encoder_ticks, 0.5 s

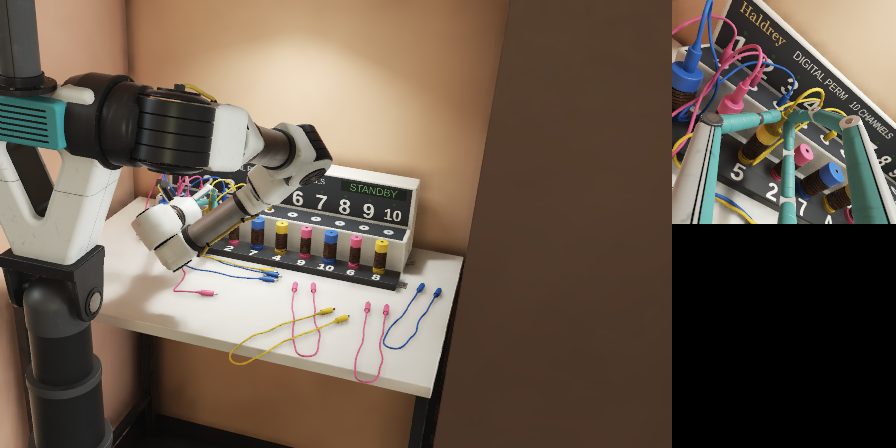R joints 72 17 -133 98 -16 -90 -145, 642 6 123, 98 -1 -21, 2 -99 14, 6, tips 0 -10 197, 7 6 197, 0 8 197. Torso joints 495. Base. Camera -886 -646 864, 88 19 -43, 25 -97 8
2866,2238,532,3165,1871,1020,397,6,0,-10,197,7,6,197,0,8,197,495,0,0,2048

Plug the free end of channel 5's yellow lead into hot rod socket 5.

2876,2247,535,3187,1882,1018,383,9,0,-13,197,9,7,197,-2,9,197,494,0,0,2048
